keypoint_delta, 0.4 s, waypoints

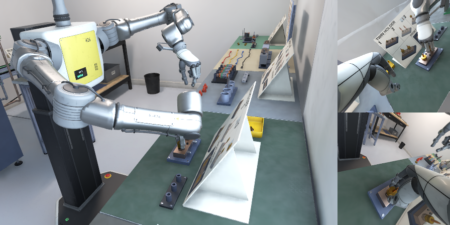R 12 526 794, -1 100 -1, -11 1 99, 21, tips 15 32 134, 26 70 136, 6 69 135, -11 46 60. L 67 377 1053, 0 100 0, -73 0 69, 11, tips 15 -32 134, 16 -70 136, 7 -47 80, -11 -43 71. Base. Camera 589, -3 44 90, 100 7 0

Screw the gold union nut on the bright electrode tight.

R498500498489501519514500488t502521493i499488496m500490496r500500500 L500500500504500497497500503t500500500i500500500m500500500r500500500 B500500499
